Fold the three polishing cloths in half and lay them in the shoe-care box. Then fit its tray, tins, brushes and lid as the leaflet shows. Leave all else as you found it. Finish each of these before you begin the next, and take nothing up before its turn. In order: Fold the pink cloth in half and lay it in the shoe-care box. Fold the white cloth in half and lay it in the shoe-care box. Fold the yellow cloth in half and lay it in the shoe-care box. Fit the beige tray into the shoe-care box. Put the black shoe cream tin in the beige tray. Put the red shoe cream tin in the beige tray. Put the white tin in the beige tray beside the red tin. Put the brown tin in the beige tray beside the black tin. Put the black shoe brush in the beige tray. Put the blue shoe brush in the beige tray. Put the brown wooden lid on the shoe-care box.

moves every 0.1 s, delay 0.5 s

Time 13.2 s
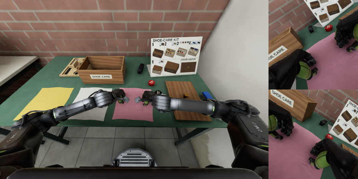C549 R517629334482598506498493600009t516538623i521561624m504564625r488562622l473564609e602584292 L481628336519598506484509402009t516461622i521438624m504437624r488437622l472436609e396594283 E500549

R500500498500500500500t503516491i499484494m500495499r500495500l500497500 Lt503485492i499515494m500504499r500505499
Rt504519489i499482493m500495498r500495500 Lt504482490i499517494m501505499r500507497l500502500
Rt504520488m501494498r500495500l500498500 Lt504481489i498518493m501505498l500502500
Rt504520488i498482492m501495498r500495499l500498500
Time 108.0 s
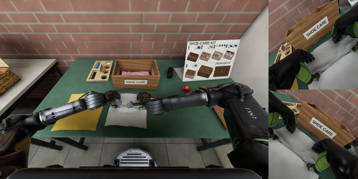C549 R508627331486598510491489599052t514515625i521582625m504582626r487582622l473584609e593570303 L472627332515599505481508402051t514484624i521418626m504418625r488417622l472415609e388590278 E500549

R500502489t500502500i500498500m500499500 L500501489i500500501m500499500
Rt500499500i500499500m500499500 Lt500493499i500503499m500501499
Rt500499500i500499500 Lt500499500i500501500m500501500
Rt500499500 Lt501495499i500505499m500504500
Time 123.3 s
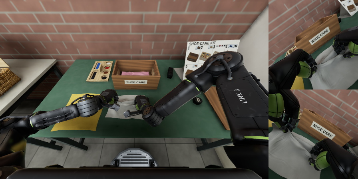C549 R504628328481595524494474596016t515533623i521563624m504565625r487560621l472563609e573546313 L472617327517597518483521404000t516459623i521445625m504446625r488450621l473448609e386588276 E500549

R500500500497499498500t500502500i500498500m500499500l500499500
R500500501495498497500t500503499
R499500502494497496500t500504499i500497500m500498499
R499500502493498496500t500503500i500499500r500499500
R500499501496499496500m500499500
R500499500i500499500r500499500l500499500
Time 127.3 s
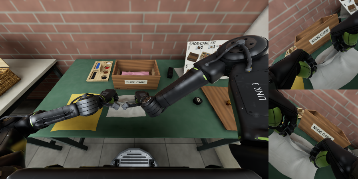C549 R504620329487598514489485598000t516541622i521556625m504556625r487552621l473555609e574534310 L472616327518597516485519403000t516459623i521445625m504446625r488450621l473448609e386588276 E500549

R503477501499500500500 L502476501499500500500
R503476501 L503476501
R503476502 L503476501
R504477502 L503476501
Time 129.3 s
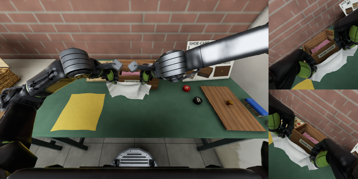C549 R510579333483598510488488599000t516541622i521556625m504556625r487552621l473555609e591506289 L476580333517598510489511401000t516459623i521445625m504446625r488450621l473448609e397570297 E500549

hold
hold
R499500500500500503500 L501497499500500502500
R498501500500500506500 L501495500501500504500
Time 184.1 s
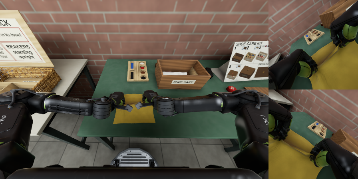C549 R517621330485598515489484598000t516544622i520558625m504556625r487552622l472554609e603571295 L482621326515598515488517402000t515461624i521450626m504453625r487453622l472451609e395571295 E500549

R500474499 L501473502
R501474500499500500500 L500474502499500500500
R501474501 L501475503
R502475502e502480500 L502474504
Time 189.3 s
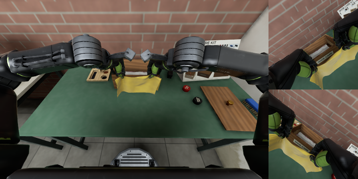C549 R519573337484598512489486598000t516544622i520558625m504556625r487552622l472554609e604543296 L485573337516598512488514402000t515461624i521450626m504453625r487453622l472451609e397542300 E500549

hold
hold
hold
hold
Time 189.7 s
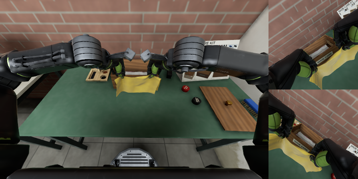C549 R520573337484598512489487598000t516544622i520558625m504556625r487552622l472554609e605543296 L485573337517598511488514402000t515461624i521450626m504453625r487453622l472451609e399542300 E500549

hold
hold
hold
hold
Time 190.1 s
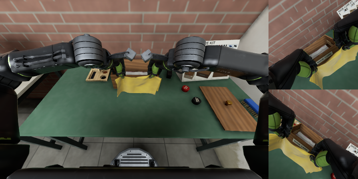C549 R520573337484598512489487598000t516544622i520558625m504556625r487552622l472554609e605543296 L486573337516598512488514402000t515461624i521450626m504453625r487453622l472451609e398542300 E500549

hold
hold
hold
hold
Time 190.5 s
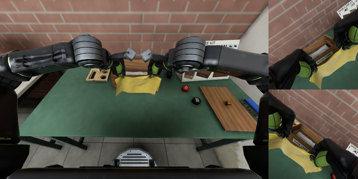C549 R520573337484598512489487598000t516544622i520558625m504556625r487552622l472554609e605543296 L486573337516598512488514402000t515461624i521450626m504453625r487453622l472451609e399542300 E500549

hold
hold
R499494505 L499494505
R498489512 L498489511
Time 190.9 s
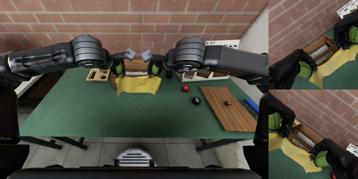C549 R520573337484598512489487598000t516544622i520558625m504556625r487552622l472554609e605543296 L486573337516598512488514402000t515461624i521450626m504453625r487453622l472451609e399542300 E500549

R496484519 L496484518
R495481523499500500500 L495481522499500500500
R495480525 L495480524
R495480525500499500500 L496480524
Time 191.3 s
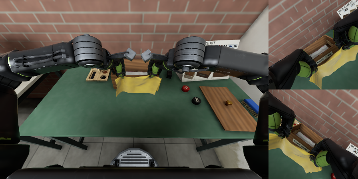C549 R520573337484598512489487598000t516544622i520558625m504556625r487552622l472554609e605543296 L486573337516598512488514402000t515461624i521450626m504453625r487453622l472451609e399542300 E500549

R496482526 L496482525500500500500
R497485527500500500500 L497485526
R498489528 L497490528
R499492530 L498493530e511496506
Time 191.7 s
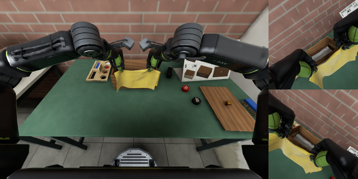C549 R519567345484598511489487599000t516544622i520558625m504556625r487552622l472554609e602541298 L484567344516598511488513402000t515461624i521450626m504453625r487453622l472451609e399541300 E500549

R500495531 L499496531500499500500
R499498531 L500497531
R500499531 L500499531
R500499530 L500499530
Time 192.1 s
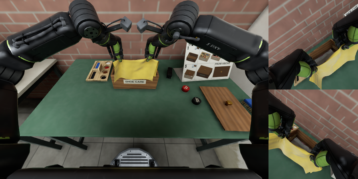C549 R517560356484598510488488599000t516544622i520558625m504556625r487552622l472554609e596538301 L483560356516598510488512401000t515461624i521450626m504453625r487453622l472451609e402539302 E500549

R500503525 L500504525
R500510519 L500510519
R500519511 L499519511
R500526504 L500526503
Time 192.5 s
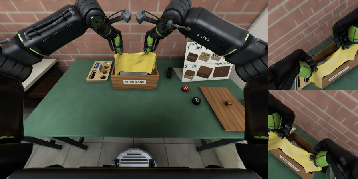C549 R517558370484598509488489599000t516544622i520558625m504556625r487552622l472554609e590538304 L482558369516598510488512401000t515461624i521450626m504453625r487453622l472451609e408538304 E500549

R500530499 L500530499e494514499
R500530496 L500531497
R500531493 L499531493
R500530490 L500530490
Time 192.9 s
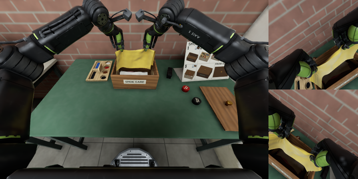C549 R517560381484598510488488599000t516544622i520558625m504556625r487552622l472554609e585539307 L482560381516598510488512401000t515461624i521450626m504453625r487453622l472451609e413540307 E500549

R501527489 L500527489
R501523489 L500523489
R500518491 L500517491
R500512493 L500513494
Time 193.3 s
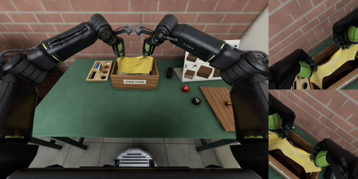C549 R517573382484598510488488599000t516544622i520558625m504556625r487552622l472554609e587545307 L482573382516598510488512401000t515461624i521450626m504453625r487453622l472451609e411545307 E500549

R500512495 L500512496
R500514497 L500514497
R500516501 L500516501e502506501
R500516506 L500516506e504505502
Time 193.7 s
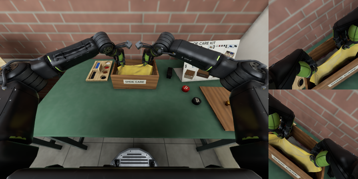C549 R517585379484598510488488599000t516544622i520558625m504556625r487552622l472554609e590551306 L482585378516598510488512401000t515461624i521450626m504453625r487453622l472451609e408552306 E500549

R500514511 L500515511
R500513513 L499514513
R500513514 L500512515
R500512516 L500512516
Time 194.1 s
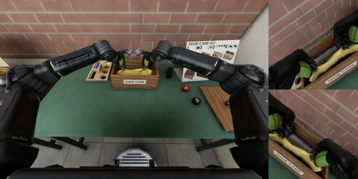C549 R517591377484598510488488599000t516544622i520558625m504556625r487552622l472554609e591554306 L482591376516598510488512401000t515461624i521450626m504453625r487453622l472451609e406555305 E500549

R500512517 L500512516
R500512518 L500512517
R500512518500500500500 L500512518
R500513517 L500514517
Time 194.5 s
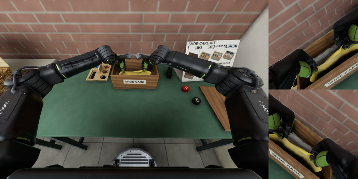C549 R517598381484598510488488599000t516544622i520558625m504556625r487552622l472554609e589558306 L482598381516598510488512401000t515461624i521450626m504453625r487453622l472451609e408558306 E500549

R500514516 L499514516
R500515515 L500514515
R500514513 L500515513500500500500
R500514511 L500515511
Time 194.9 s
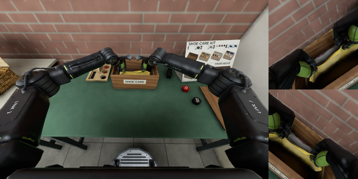C549 R517604389484598510488488599000t516544622i520558625m504556625r487552622l472554609e585560308 L482604388516598510488512401000t515461624i521450626m504453625r487453622l472451609e413561308 E500549

R500513510 L500513510
R500512508 L499512508
R500510507502500500500 L500510506501500500500
R500508504 L500508504503500500500
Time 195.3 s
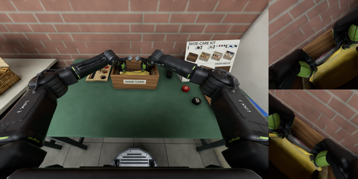C549 R517610396484598509488489599000t516544622i520558625m504556625r487552622l472554609e579563310 L482610396517598510488512401000t515461624i521450626m504453625r487453622l472451609e419564310 E500549

R500506503503500501500 L500506503504499500500
R500503501505501501500 L500504501504499500500e501501500
L500501500503500500500
R500499499
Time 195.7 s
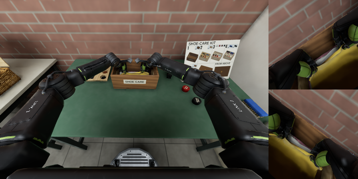C549 R517617401484598509488489599000t516544622i520558625m504556625r487552622l472554609e573566311 L482617401517598510488512401000t515461624i521450626m504453625r487453622l472451609e424567311 E500549

hold
hold
hold
hold
